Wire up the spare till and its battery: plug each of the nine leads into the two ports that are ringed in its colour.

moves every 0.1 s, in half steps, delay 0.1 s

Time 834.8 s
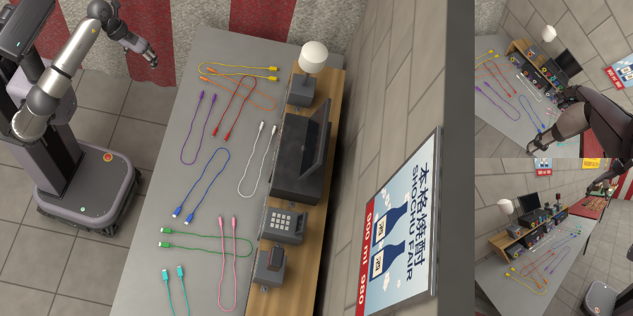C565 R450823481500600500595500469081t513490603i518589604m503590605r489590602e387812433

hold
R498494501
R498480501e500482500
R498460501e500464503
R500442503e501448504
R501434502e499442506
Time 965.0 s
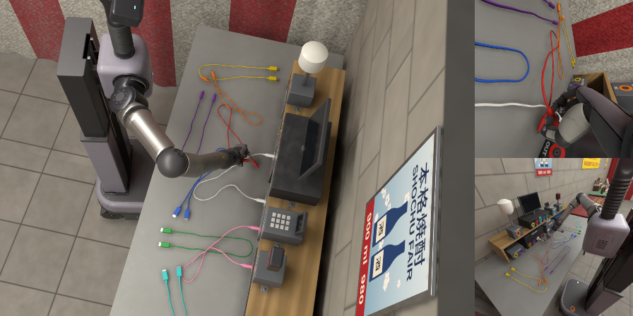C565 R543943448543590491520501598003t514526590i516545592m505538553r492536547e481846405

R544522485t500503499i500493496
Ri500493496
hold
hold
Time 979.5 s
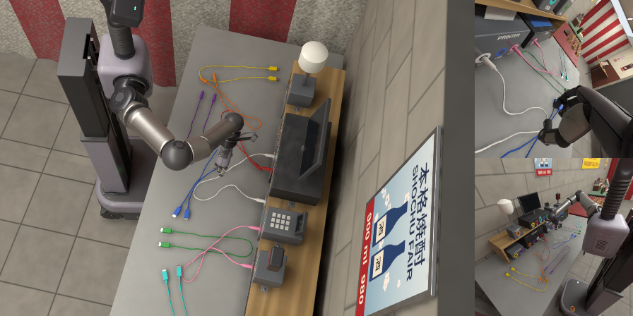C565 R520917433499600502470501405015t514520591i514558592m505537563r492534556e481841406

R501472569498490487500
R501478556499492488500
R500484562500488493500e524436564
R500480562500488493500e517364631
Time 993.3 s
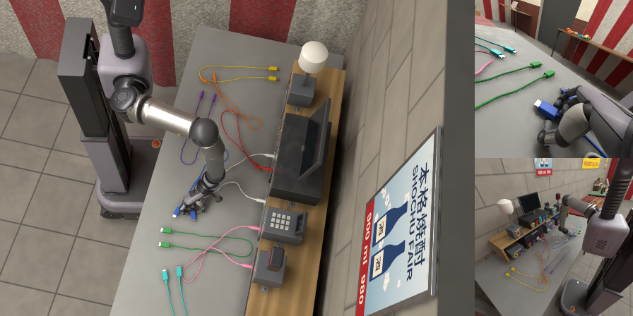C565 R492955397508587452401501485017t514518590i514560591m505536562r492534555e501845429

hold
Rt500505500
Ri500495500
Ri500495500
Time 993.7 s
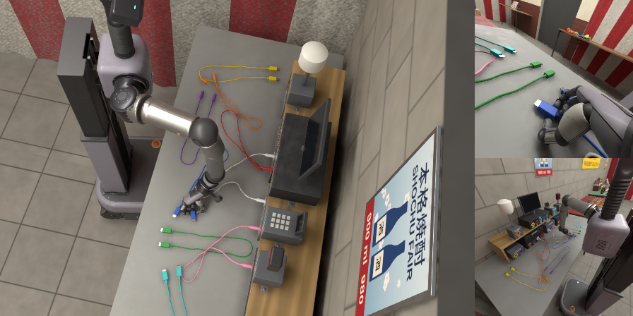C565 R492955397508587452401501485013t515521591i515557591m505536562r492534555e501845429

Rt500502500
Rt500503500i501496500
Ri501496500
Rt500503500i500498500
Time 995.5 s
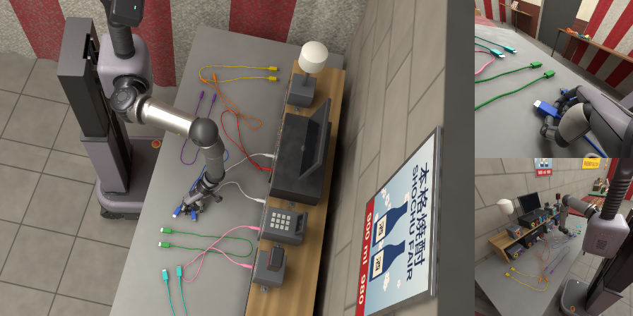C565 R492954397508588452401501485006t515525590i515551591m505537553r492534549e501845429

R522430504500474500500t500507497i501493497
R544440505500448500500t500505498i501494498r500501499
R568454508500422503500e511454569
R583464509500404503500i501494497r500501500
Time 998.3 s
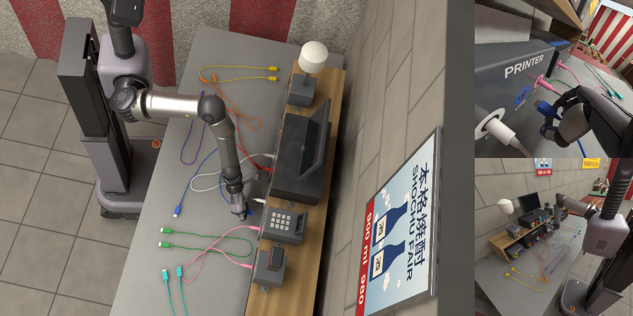C565 R544947396543590491482498402006t516525591i515550592m505538553r492536547e506842448

hold
hold
hold
hold
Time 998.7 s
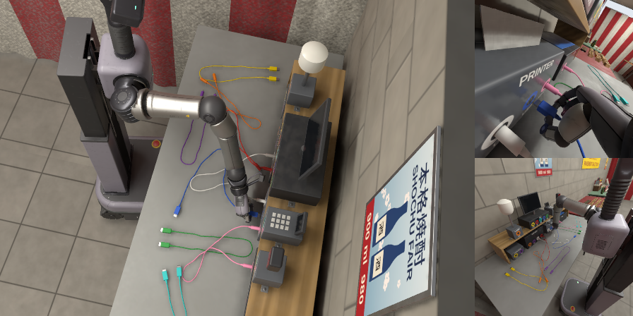C565 R547947395541591492484498401006t515525591i515550592m505538553r492536547e506843448

hold
R507496502500500503500
R515496504498498504500
R521496505498498504500
R518496504e503508510
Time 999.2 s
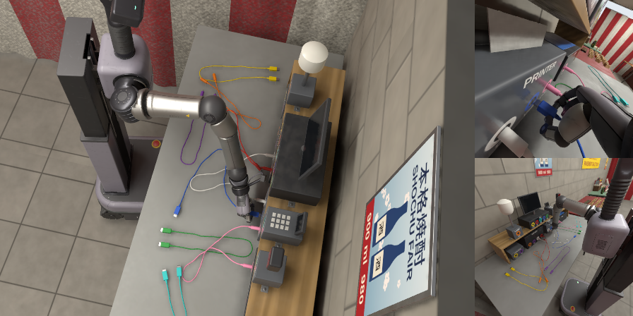C565 R548946396540591492484498401006t515525591i515550592m505538553r492536547e507843448

hold
R507496502t501516492i503485490
Rt502519490i504483488
Rt502521488i504480486
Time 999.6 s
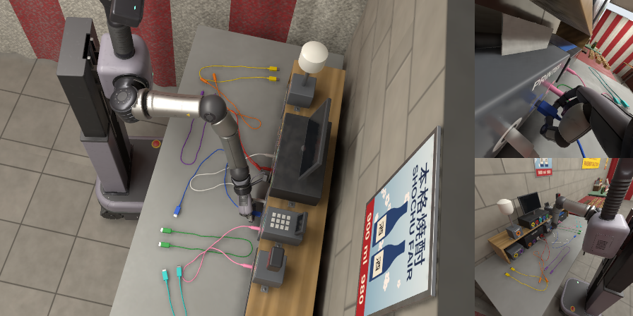C565 R549946396539592491484497401006t515526591i516550592m505538553r492536547e507844450

Rt503524485i505478483
Rt504526483i506477481
Rt504528480i506475478
hold
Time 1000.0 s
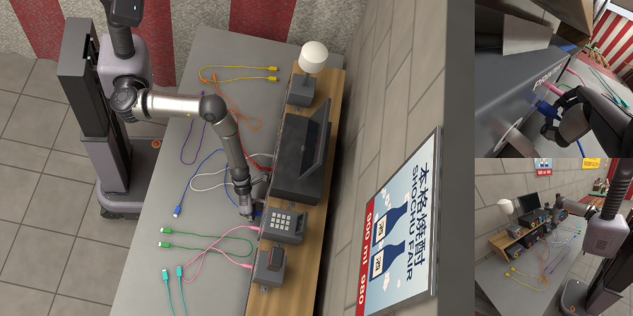C565 R550946396539592491485497401006t515526591i515550592m505538553r492536547e507844450

hold
hold
hold
R504496502
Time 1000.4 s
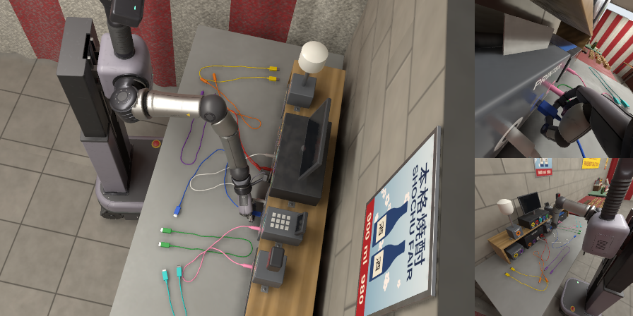C565 R550946396539592491485497401006t515526591i515551592m505538553r492536547e507844450

R507496502500500500500
R508496504509500499500
R508496501515500497500
R508496501515500497500
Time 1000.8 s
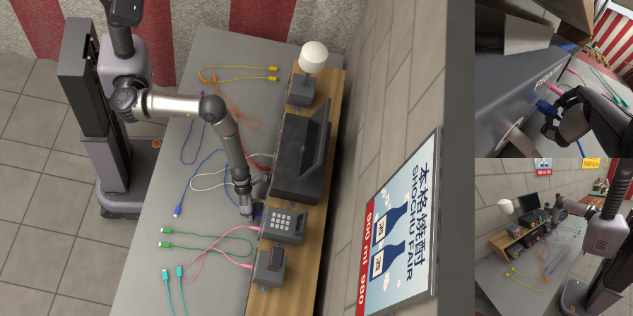C565 R550947396539592493484499401005t515526591i515551592m505538553r492536547e507844449

hold
R508496501496500501500
R508496504484500502500
R508496504475498503500
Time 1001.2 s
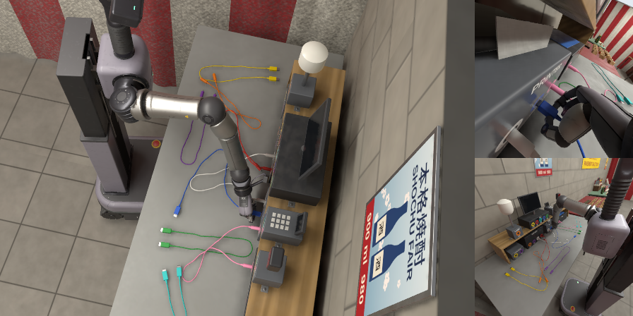C565 R550946396540592496484503401005t514526591i515551592m505538553r492536547e506843447

R508496504475498503500
R508496501481500504500
R508496501491500501500
R507496502503500498500
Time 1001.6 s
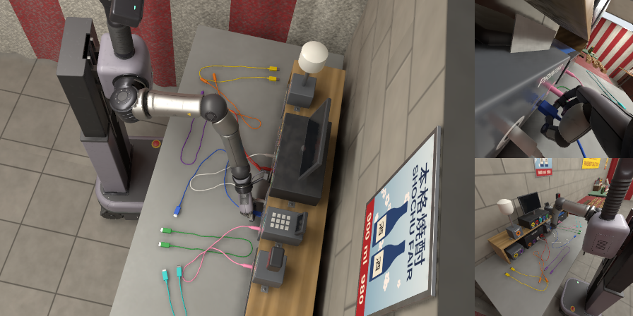C565 R550946396537592486485491402005t515527591i515551592m505538553r492536547e507846451

R507496502512500496500
R506496501515500497500
hold
hold
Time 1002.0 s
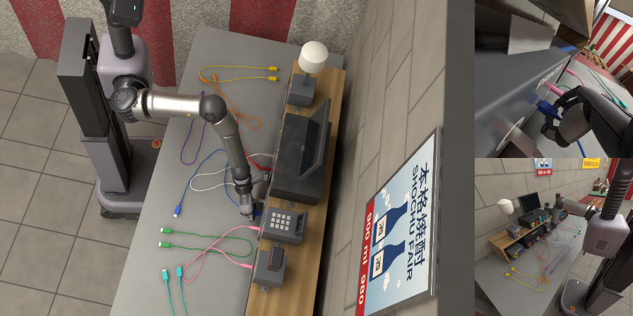C565 R550946396539592490484496401005t515526591i515551592m505538553r492536547e507845450

R507496502
hold
hold
R508494501499496498500
R508494501502494499500
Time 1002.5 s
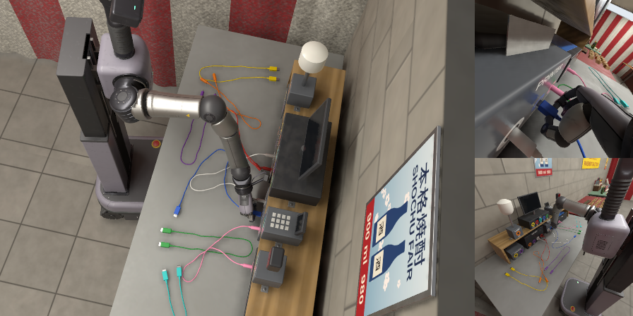C565 R550946396539592491484497401005t515526591i515551592m505538553r492536547e507844449

R510494500508494497500
R510494500515496497500
R510494500515498497500
R511494502509498496500
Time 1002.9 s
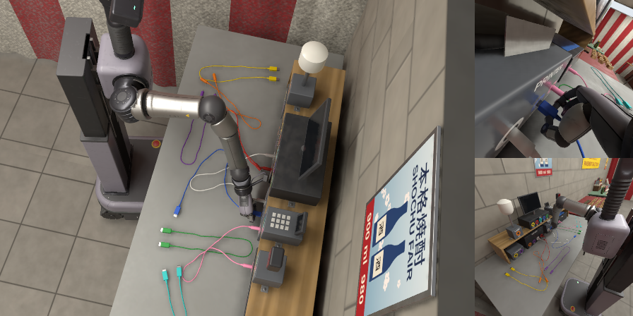C565 R550946396540592496486502401005t515526591i515551592m505538553r492536547e506843447

R511496502496498498500
R511496505484498502500
R510496503478500504500
R508496504476500505500
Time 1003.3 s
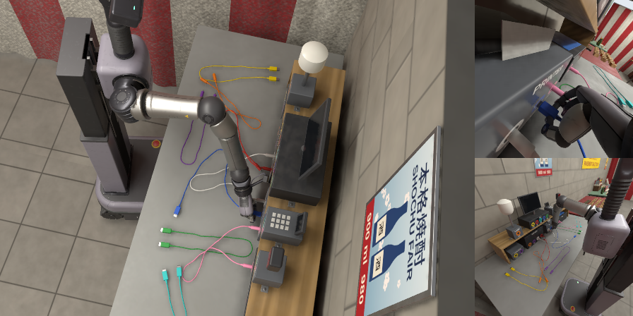C565 R550946396540592496487501401005t514527591i515551592m505538553r492536547e506843448

R508496504482500503500
hold
R507496502502498499500
R507496502512498496500
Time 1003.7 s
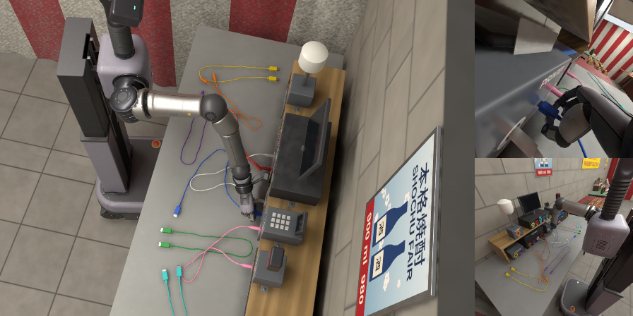C565 R551946396538592486487491401005t514527591i515551592m505538553r492536547e507846451

R507496502515500497500
R507496502510500497500
hold
hold
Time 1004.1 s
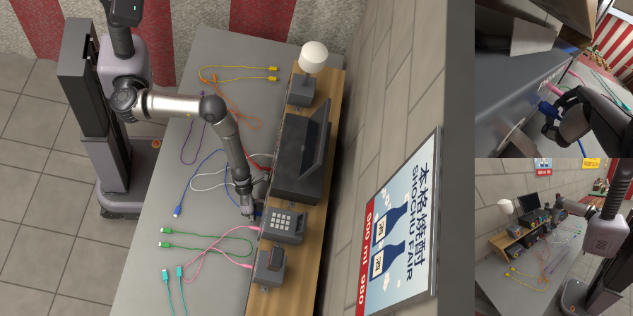C565 R551946396539592491487496401005t514527591i515551592m505538553r492536547e507845450

hold
R512496503500498497500
R518494504
R522494506500496497500
R528494507
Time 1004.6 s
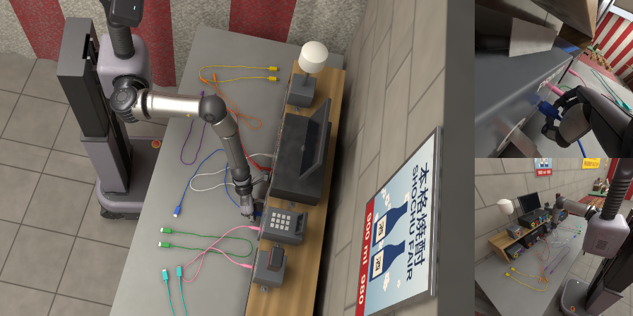C565 R551946396539592492487497401005t514527591i515551592m505538553r492536547e507845449

hold
hold
hold
hold
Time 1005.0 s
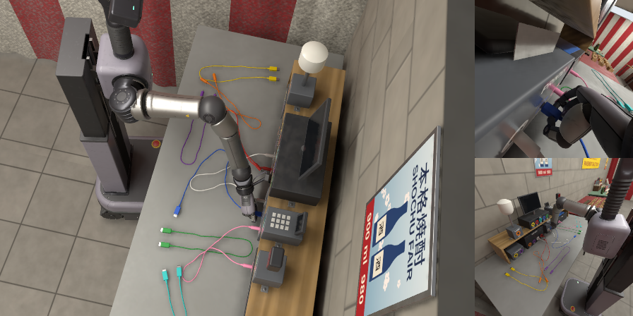C565 R552946396540592492488497401005t511528590i515552592m505538553r492536547e507845449

hold
hold
hold
hold
R517494510499496496500
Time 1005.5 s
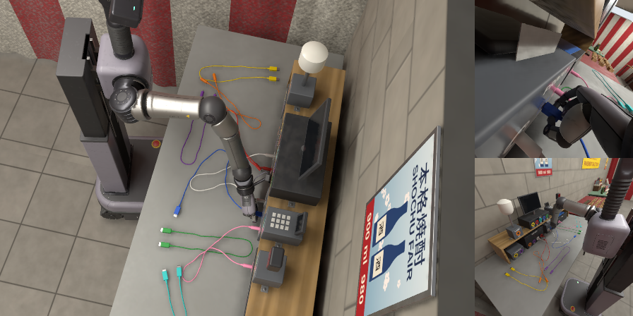C565 R553946396540592492488497401005t511528590i515552592m505538553r492536547e507845449

R521492512502494493500t508525481i507473478
R521490515509494491500e501496504
R521488515516494491500
R521488515515496494500
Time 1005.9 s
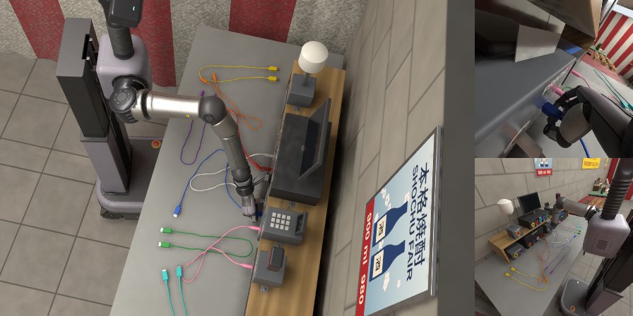C565 R553946396542591494489499401005t511529590i515553592m505538552r492536547e507845450

hold
R520492510497498500500
R519494509484498502500
R519498506477496502500
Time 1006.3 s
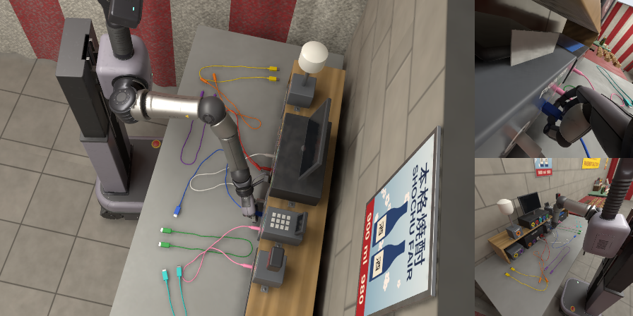C565 R553946396543590496489501401004t512529590i514554592m505538552r492536547e507845450

R518500504475496503500
R518500504
hold
R518494507503498498500
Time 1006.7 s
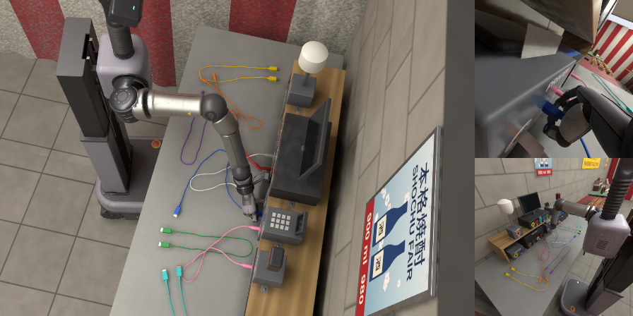C565 R553946396541590488490491401004t512529590i515554592m505538553r492536547e508847453

R517492510512498496500
R517490510513498498500
hold
hold
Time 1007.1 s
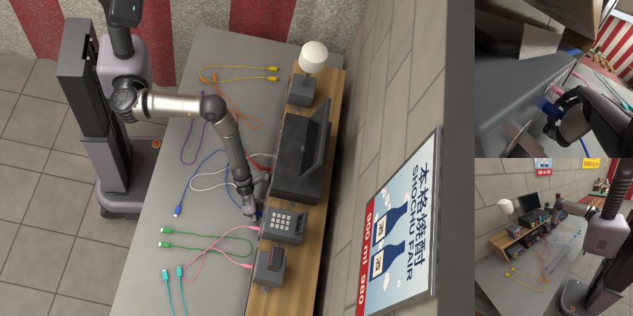C565 R553946396542591492490496401004t512529590i515554592m505538552r492536547e508846452

hold
hold
R510492507500498497500
R505494506
R500496503
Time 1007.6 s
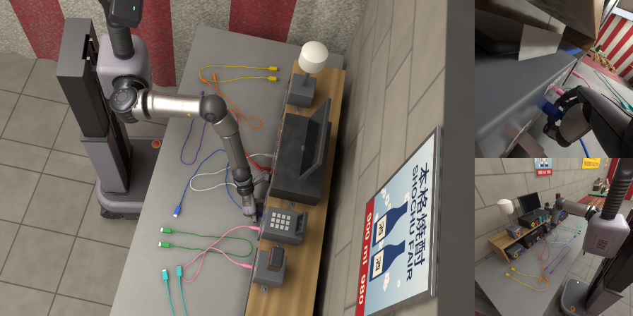C565 R553946396542591493490497401004t512529590i515554592m505538552r492536547e507846451

R494498502502498499500
hold
hold
hold
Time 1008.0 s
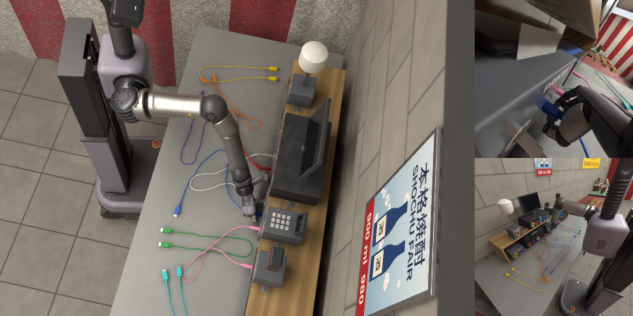C565 R553947396543590493491497401004t513529590i515553592m505538552r492536547e507846451

hold
hold
Rt502514492i503483491
Rt499500500i500499500
Rt500499500i500502500
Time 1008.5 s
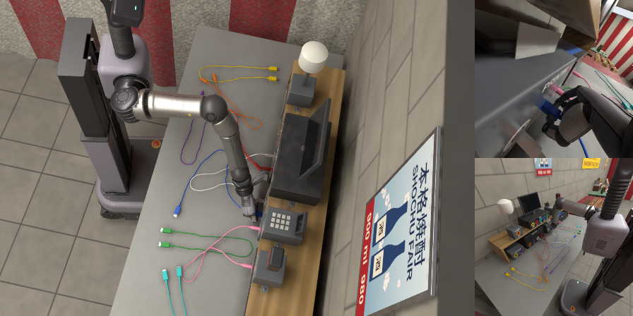C565 R553947396543590493491497400004t514529590i516553593m505538552r492536547e507846451

Rt499497500i498503500
Rt500496499i499504499
Rt500491501i499507499m500499502r500499502
Rt500491500i499507499m500500505r500499504
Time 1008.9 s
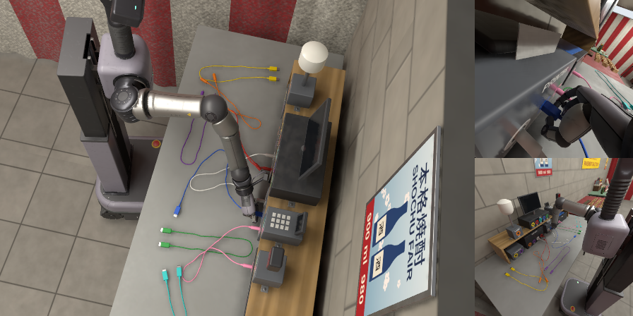C565 R553946396543590494491497400010t513525590i514557592m505538552r492536547e507845451

Rt500494500i500503499m500500506r500498505
Rm500500505r500499505
Ri500498500r500499504
R492488503m500500503r500500503
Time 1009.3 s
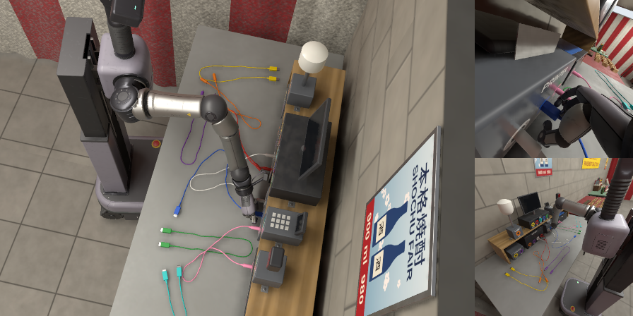C565 R553946396543590494491497400019t513518590i514561591m505537558r492534553e507845450

R481472504m500500504
R461452508m500499504
R436434514m500499502
R414424518
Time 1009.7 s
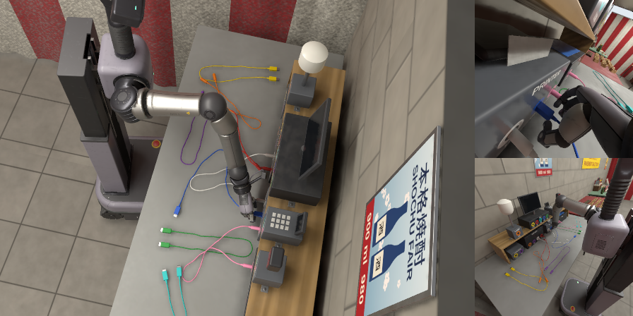C565 R549942397543590494491497400018t513518590i514560592m505537562r492534555e506841450

R399418521
R401422520
R413432519
R435452516
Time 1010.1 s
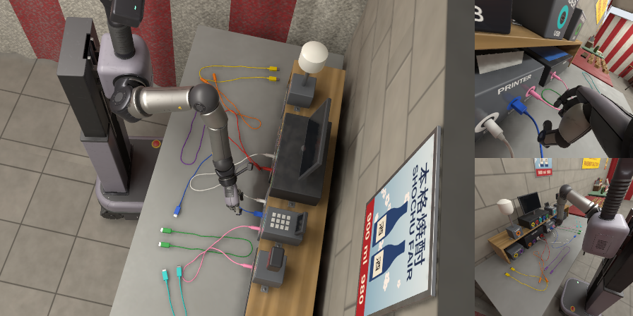C565 R534929400543590494491497400018t513518590i514560592m505536563r492534555e498822447

R461472511
R482486506
hold
hold
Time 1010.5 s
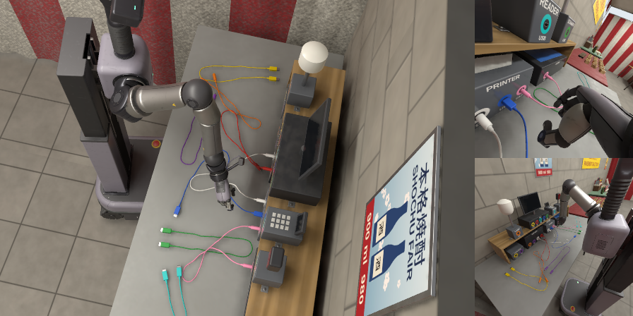C565 R529926401543590494491497400018t513518590i514560592m505536563r492534555e495818447

hold
hold
B496496502
B490488505
B483479509
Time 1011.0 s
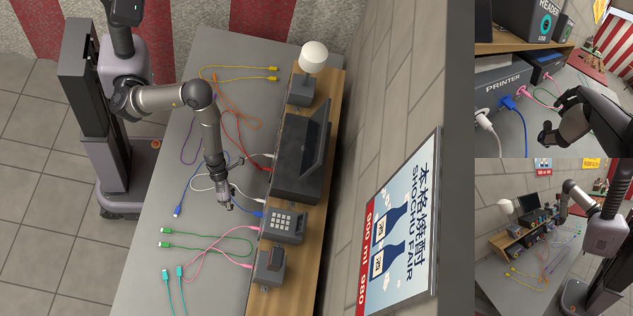C565 R528925401543590494491497400018t513518590i514560592m505536563r492534555e494818445

B477471513
B471463516
B466457519
B463452521
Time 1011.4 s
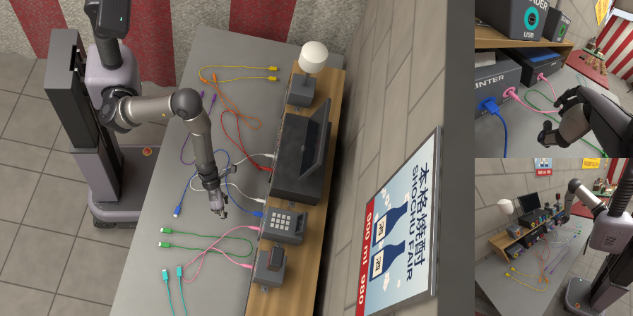C565 R522925392543590495495497400018t513518590i514560592m505536563r492534555e487818438

B460449522
B458447523
B458446523
B459446523
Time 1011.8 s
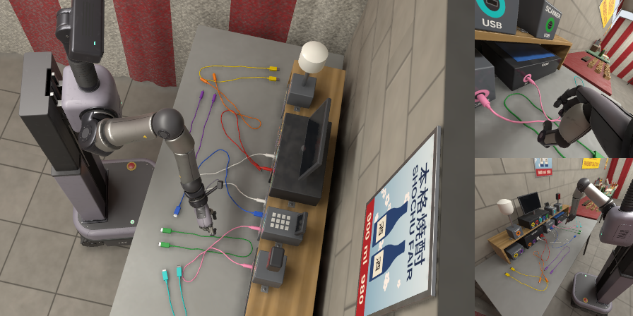C565 R512925377543590498502497400018t513518590i514560592m505536563r492534555e475818421

B460449522
B463453521
B467458519
B472464516
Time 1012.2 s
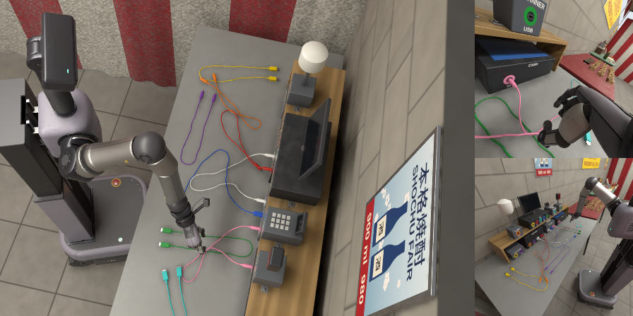C565 R503925361543590501508497400018t513518590i514560592m505536563r492534555e463818402

B477472512
B484480509
B490488505
hold
